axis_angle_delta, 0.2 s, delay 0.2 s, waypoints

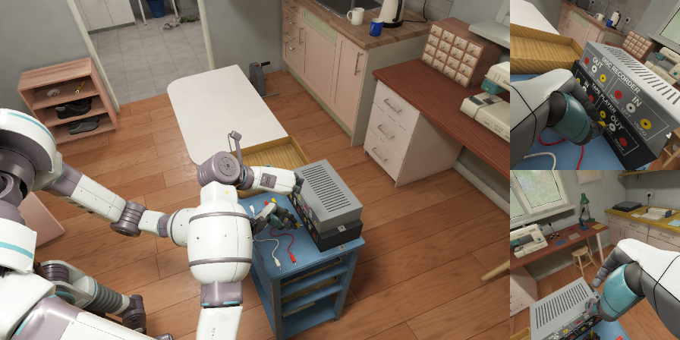R 726 -73 403, 48 47 -74, 70 -71 0, 12, tips 21 35 153, 23 81 155, 9 54 93. L 771 -10 82, 75 -33 -57, -38 -92 4, 0, tips 22 -45 153, 24 -71 155, 9 -56 78. Base. Camera 455 -670 1113, 20 68 -71, 93 -35 -7

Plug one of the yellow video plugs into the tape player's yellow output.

right position: 0.1 -0.1 -0.1; gripper: 1.2; thumb: 0.0 0.0 0.0; index: -0.1 0.0 0.0; middle: -0.1 0.0 -0.1
left position: 1.0 1.5 -2.0; rotation: 0.01 0.02 1.00 18.4; thumb: 0.2 -1.7 -0.6; index: 0.3 1.7 -0.6; middle: 0.0 0.0 0.0
base: 0.0 -0.1 0.0
